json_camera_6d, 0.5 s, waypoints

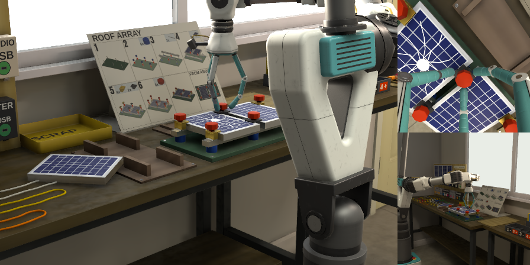R 64 -76 1831, 1 96 28, 49 -25 84, 38, tips 0 -25 199, 22 13 199, -21 12 199. Base. Camera 525, 0 -96 -29
{"arm": {"position": [0.064, -0.076, 1.831], "rotation": [-0.873, -0.133, 0.469, 0.487, -0.250, 0.837], "gripper": 0.038, "thumb": [0.000, -0.025, 0.199], "index": [0.022, 0.013, 0.199], "middle": [-0.021, 0.012, 0.199]}, "base": [0.000, 0.000, 0.000]}

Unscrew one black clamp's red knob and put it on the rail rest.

{"arm": {"position": [0.064, -0.076, 1.831], "rotation": [0.216, -0.280, 0.935, 0.976, 0.058, -0.208], "gripper": 0.038, "thumb": [0.000, -0.025, 0.199], "index": [0.022, 0.013, 0.199], "middle": [-0.021, 0.012, 0.199]}, "base": [0.000, 0.000, 0.000]}
